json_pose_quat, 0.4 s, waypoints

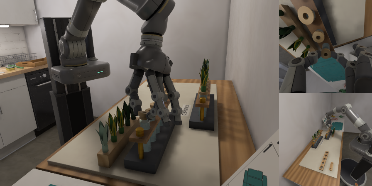R 754 -95 166, 4 -24 -97, 100 7 3, 25, tips 0 -24 175, 30 94 177, 0 24 177, -30 107 171. Camera 1143 -422 380, -74 60 -30, 64 77 -5
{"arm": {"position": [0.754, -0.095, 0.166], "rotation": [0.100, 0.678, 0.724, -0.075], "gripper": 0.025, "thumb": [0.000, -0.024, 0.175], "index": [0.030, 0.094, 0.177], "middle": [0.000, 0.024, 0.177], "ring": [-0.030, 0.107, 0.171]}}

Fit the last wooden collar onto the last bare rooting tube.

{"arm": {"position": [0.755, -0.094, 0.162], "rotation": [0.095, 0.679, 0.725, -0.072], "gripper": 0.010, "thumb": [0.000, -0.005, 0.167], "middle": [0.000, -0.006, 0.164], "ring": [-0.030, 0.108, 0.170]}}
